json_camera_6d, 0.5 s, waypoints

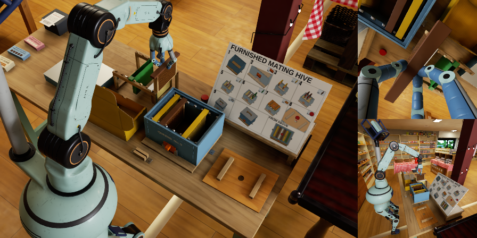R -66 -223 1466, 1 63 77, -85 -40 34, 13, tips 0 -27 147, 4 5 146, -7 5 145. Base. Camera 1284, 0 -63 -78
{"arm": {"position": [-0.066, -0.223, 1.466], "rotation": [-0.522, 0.665, -0.535, -0.853, -0.396, 0.340], "gripper": 0.013, "thumb": [0.000, -0.027, 0.147], "index": [0.004, 0.005, 0.146], "middle": [-0.007, 0.005, 0.145]}, "base": [0.000, 0.000, 0.000]}

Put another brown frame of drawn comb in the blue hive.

{"arm": {"position": [0.028, -0.093, 1.367], "rotation": [-0.521, 0.657, -0.545, -0.853, -0.375, 0.365], "gripper": 0.000, "thumb": [0.000, -0.009, 0.139], "index": [-0.005, -0.011, 0.136], "middle": [0.003, -0.006, 0.137]}, "base": [0.000, 0.000, 0.000]}
